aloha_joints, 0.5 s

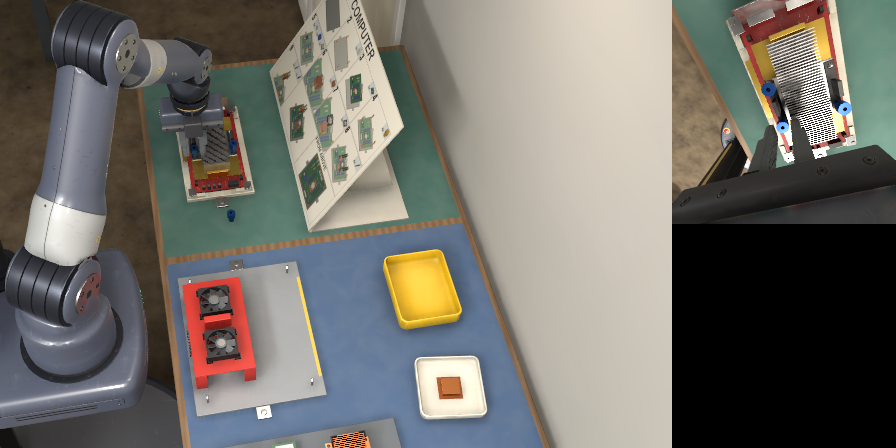R joints -56 39 91 0 50 -32, 306 368 878, 0 0 -100, 100 -3 0, 20. Torso joints 484. Base. Camera 236 -845 2269, 17 57 -80, 98 -21 6
[-0.980, 0.678, 1.596, 0.005, 0.869, -0.565, 0.18, 0.484, 0.000, 0.000, 0.000]

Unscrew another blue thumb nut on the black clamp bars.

[-0.991, 0.677, 1.598, 0.004, 0.866, 0.380, 0.10, 0.484, 0.000, 0.000, 0.000]
